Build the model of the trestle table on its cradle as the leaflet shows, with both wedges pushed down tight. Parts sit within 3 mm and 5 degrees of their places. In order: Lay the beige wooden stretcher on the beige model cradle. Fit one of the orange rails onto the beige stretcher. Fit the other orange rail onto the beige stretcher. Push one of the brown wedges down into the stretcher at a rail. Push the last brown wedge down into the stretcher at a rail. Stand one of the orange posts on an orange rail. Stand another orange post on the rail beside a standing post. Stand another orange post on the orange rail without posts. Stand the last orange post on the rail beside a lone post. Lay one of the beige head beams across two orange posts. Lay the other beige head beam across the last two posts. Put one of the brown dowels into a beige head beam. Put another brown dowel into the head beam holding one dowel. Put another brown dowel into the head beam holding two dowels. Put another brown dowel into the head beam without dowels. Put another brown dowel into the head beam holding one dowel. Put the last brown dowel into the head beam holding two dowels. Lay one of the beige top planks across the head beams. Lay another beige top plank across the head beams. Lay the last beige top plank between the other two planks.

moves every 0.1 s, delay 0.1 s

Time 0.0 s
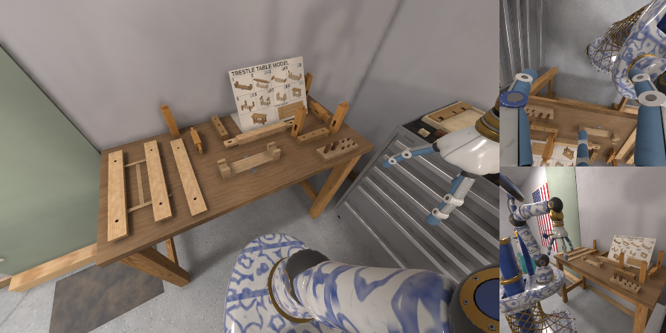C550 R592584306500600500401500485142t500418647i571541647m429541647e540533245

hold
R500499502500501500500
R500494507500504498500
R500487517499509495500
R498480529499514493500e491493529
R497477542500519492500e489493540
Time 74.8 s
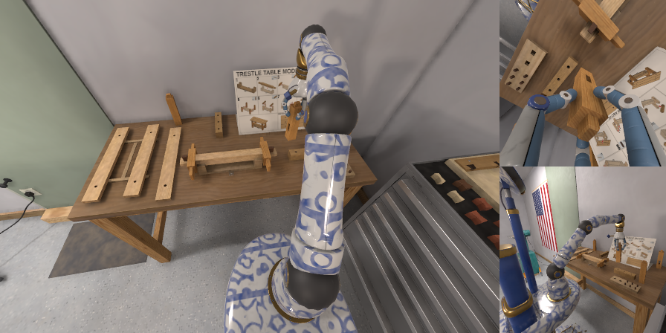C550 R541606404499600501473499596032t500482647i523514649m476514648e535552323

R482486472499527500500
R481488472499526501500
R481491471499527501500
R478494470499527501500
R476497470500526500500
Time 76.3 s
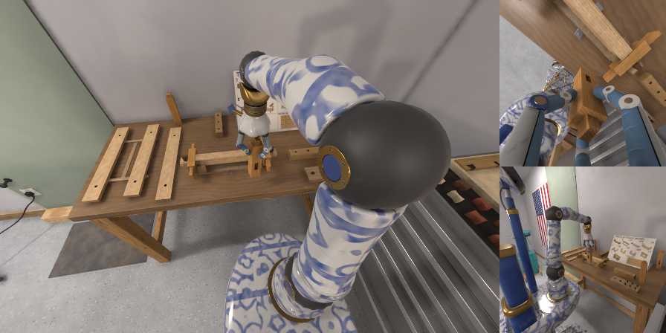C550 R499609354500600500595500530032t500482647i523515649m476514648e526531278

R523518503500507501500
R528516509
R527514510
R526513510
R524514510
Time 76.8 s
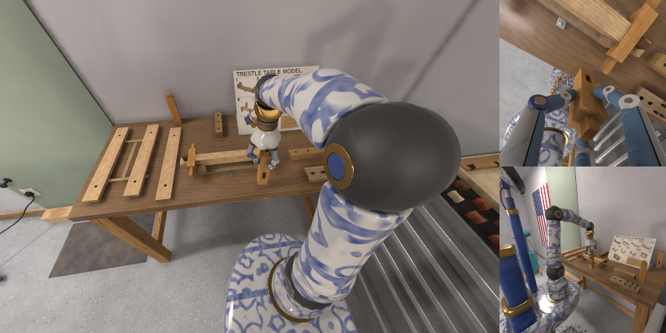C550 R509619354499600500599501515032t500482647i523515649m476514648e527531279

R515514508
R505513506500500499500
R500507504
hold
hold
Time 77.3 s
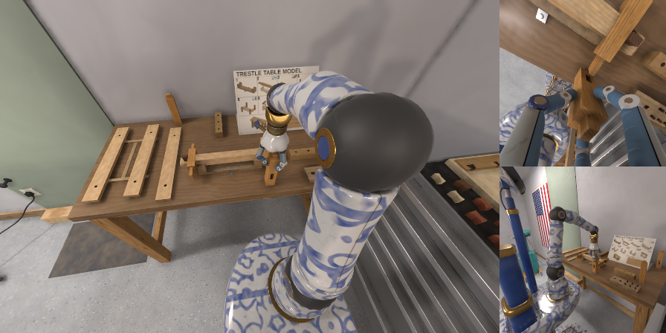C550 R516626358500600500599500515032t500482647i523515649m476514648e526532284

R500500499
hold
R500500500
R498502501500499498500
R497504502500498497500
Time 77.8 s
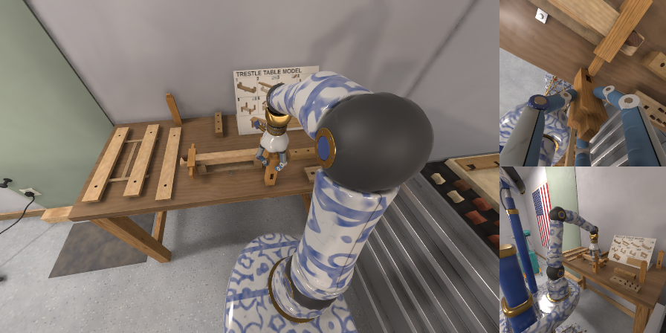C550 R516626358500600500599500515032t500482647i523515649m476514648e526532284

R497504502500498497500
R499503503
R500503503
R500502504
R499500505
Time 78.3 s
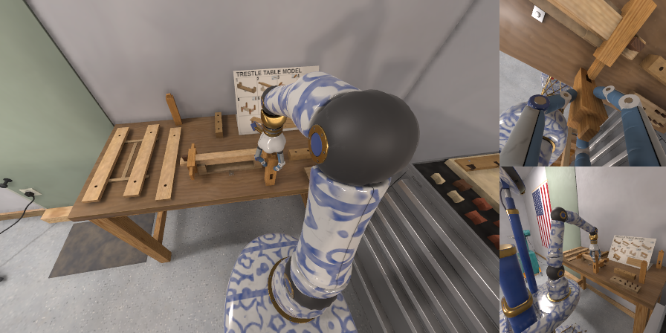C550 R515629360504600500598496517032t500482647i523515649m476514648e525533286

R499499505
R499499505
R499499506
R499500506
R500500505
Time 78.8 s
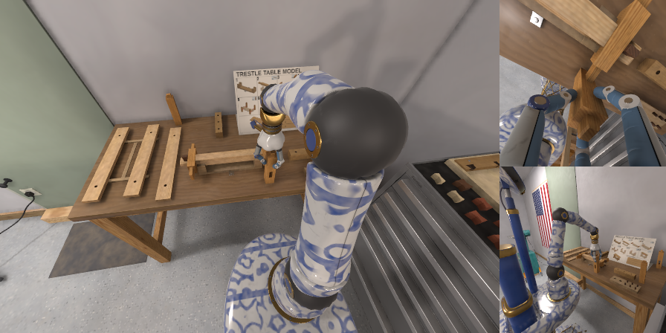C550 R514629363504600500598497517032t500482647i523515649m476514648e524534289

R500499505
R499499506501500500500
R499499505
R499499505
R499499506
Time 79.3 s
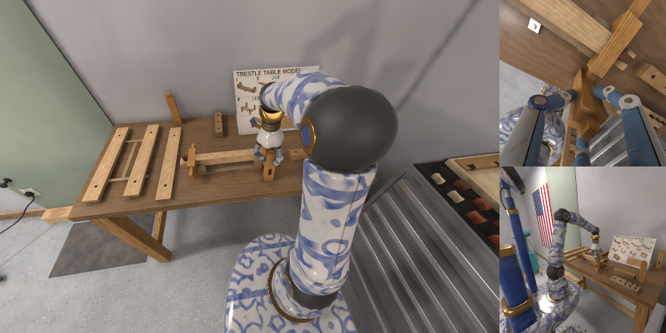C550 R514629366504600500598496517032t500482647i523515649m476514648e524534291

R499500506
R500499505
R500499505
R499500506
R499500505
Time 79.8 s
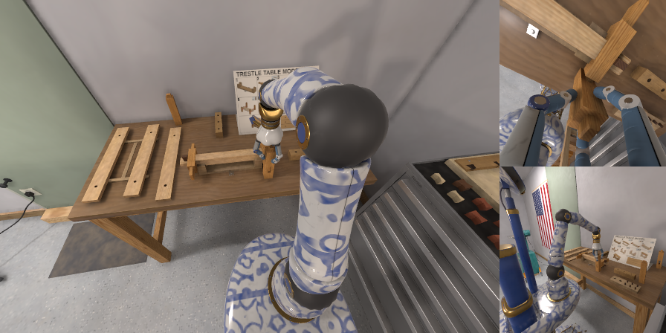C550 R514629369504600500598496517032t500482647i523515649m476514648e523535294

R499499504
hold
R500499501
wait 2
R500500500t500499500i498498499m502499499
Rt500499500i499500500m501500500
Ri501501500m500501500
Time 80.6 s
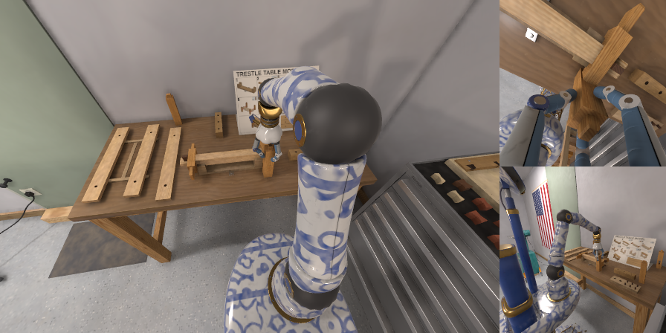C550 R513629370504600501598496517034t500481647i523515649m475514649e523536296

Rt500499500i501501500m499501500
Rt500498500i501501500
R500498500t500497500i502501500m498501500
R500488500t500490500i505503499m495503499
R500476500t500486499i508504498m492505498
R500466499t500483499i511505498m489507498
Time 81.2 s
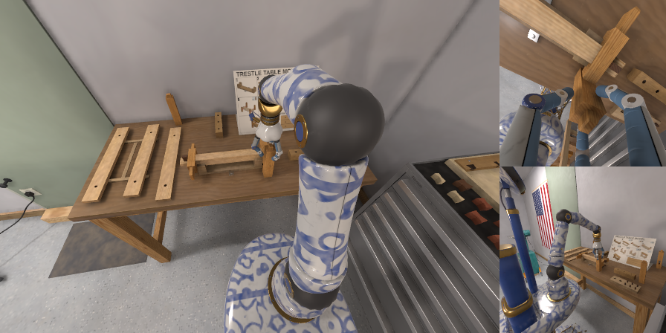C550 R513625370504600501598496517045t500473647i528517648m471516648e523535295

R501461501500498500500i507503499m493504499
R507464508500488500500t500494500m498501499
R512469514501477500500
R515476519502471500500
R517481520503468500500
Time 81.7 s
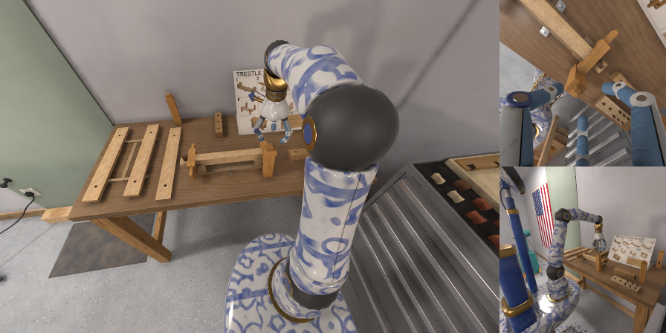C550 R517606375503600504591496540066t500459646i536521647m464520646e525534292

R517490520503467500500
R517498520503467499500
R517505521504468498500
R517509520504468498500
R516513518504469497500
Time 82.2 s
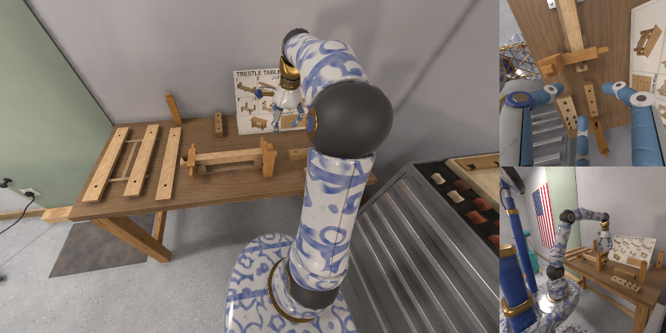C550 R526604386499599510550491586066t500459646i536521647m464520646e527536298

R514514517504472497500
R510512513503479498500
R507508508502487499500
R503504504501493499500
R501501501
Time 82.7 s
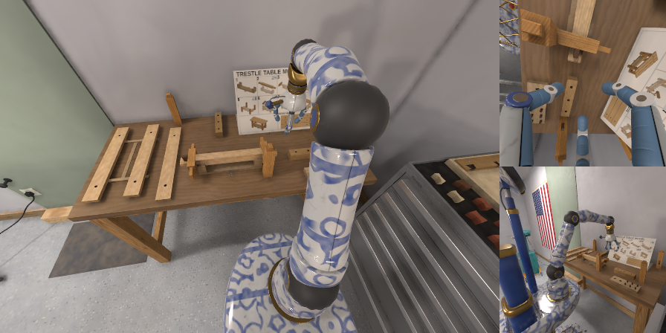C550 R532610394498599515512486598066t500459646i536521647m464520646e530539304

hold
hold
hold
hold
B504496500
B511488500
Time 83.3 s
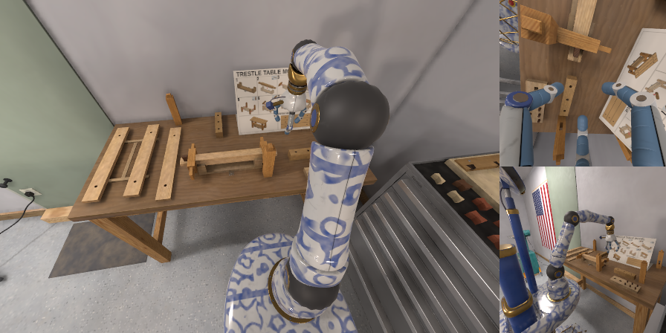C550 R532610394498599515511485598066t500459646i536521647m464520646e531539304

B519480500
B527473499
B532468499
B536463499
B540460499
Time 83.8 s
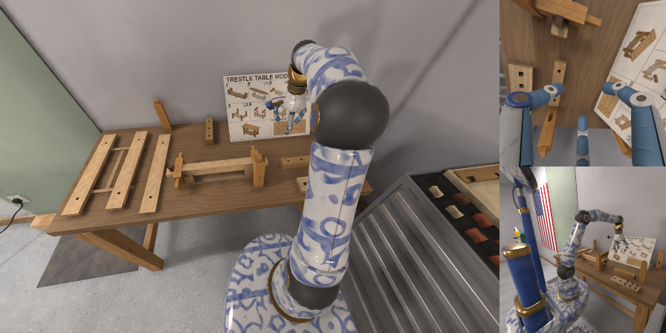C550 R532610394498599515511485598066t500459646i536521647m464520646e529539301

B541458499
B540459499
B537462499
B534466499
B528471500
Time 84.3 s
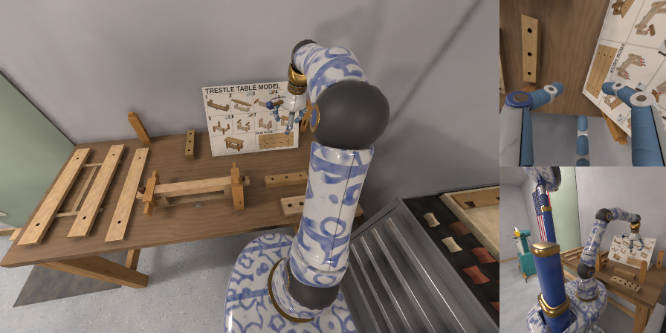C550 R532610394498599515511485598066t500459646i536521647m464520646e529539301

B521478500
B514486500
hold
hold
hold
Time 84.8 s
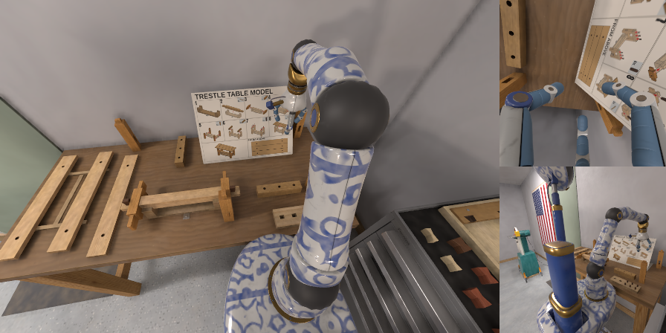C550 R532610394498599515511486598066t500459646i536521647m464520646e530539304

hold
hold
hold
R507500502501493499500
R514500504502485498500
